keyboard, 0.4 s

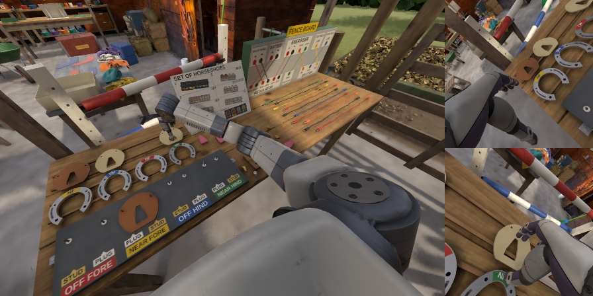R -260 489 533, 0 100 0, -56 1 83, 74, tips 15 3 124, 24 91 125, 6 92 126, -10 40 66, -22 39 59. L -599 378 99, 0 100 0, 24 0 -97, 96, tips 15 12 123, 21 -106 124, 4 -106 125, -13 -107 122, -28 -104 102. Base. Camera 1424, 0 75 67, 100 0 0

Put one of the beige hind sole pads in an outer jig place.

R> a33 f22 w67
